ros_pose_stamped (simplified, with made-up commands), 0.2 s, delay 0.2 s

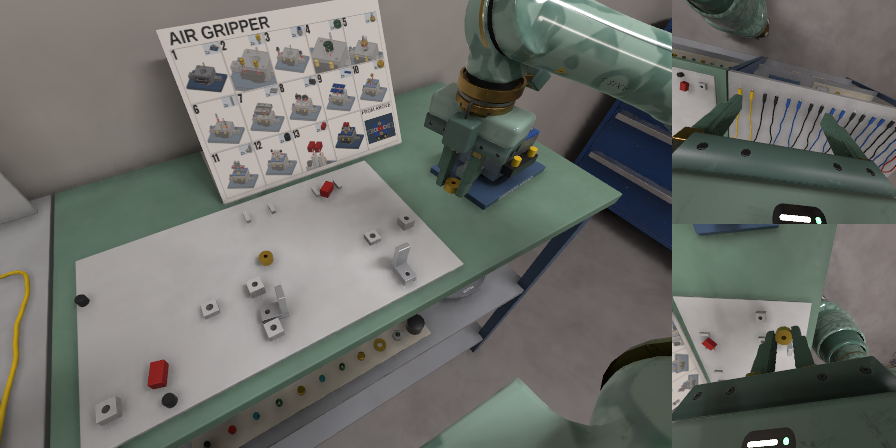R 389 -355 1003, 0 2 -100, -96 -27 -1, 22. L 268 411 1123, 0 0 -100, 0 100 0, 110. Base. Head -29 49. Camera 156 -37 1317, 58 -32 -75, -48 -88 0
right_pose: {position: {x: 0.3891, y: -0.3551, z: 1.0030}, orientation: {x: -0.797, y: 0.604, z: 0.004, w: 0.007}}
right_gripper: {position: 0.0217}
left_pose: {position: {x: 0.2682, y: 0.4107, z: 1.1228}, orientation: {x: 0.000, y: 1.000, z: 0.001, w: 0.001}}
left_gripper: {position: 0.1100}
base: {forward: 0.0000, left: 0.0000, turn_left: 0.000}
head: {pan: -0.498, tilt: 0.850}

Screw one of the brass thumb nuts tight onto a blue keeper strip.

right_pose: {position: {x: 0.4175, y: -0.4539, z: 1.0159}, orientation: {x: -0.932, y: 0.363, z: -0.003, w: 0.006}}
right_gripper: {position: 0.0001}
left_pose: {position: {x: 0.2685, y: 0.4108, z: 1.1228}, orientation: {x: 0.000, y: 1.000, z: 0.002, w: 0.001}}
base: {forward: 0.0000, left: -0.0001, turn_left: 0.000}
